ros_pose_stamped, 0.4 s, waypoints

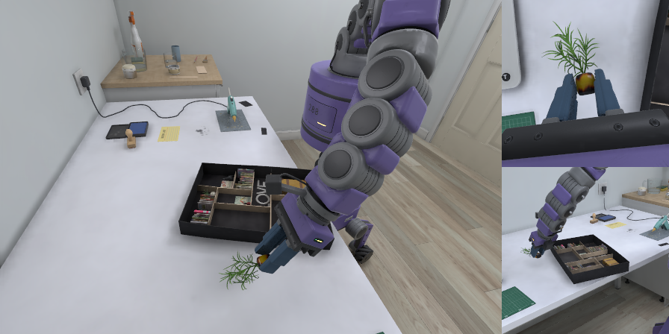R 613 387 835, 55 -14 -82, -27 -96 -2, 27. Base. Camera 785 607 1233, -41 -70 -58, -87 49 3
pose: {position: {x: 0.6125, y: 0.3871, z: 0.8349}, orientation: {x: 0.945, y: -0.133, z: 0.296, w: 0.032}}
gripper: {position: 0.0270}
base: {forward: 0.0000, left: 0.0000, turn_left: 0.000}

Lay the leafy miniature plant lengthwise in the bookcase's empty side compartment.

pose: {position: {x: 0.5475, y: 0.2416, z: 0.8320}, orientation: {x: 0.908, y: -0.293, z: 0.286, w: 0.088}}
gripper: {position: 0.0216}
base: {forward: -0.0001, left: 0.0001, turn_left: 0.000}
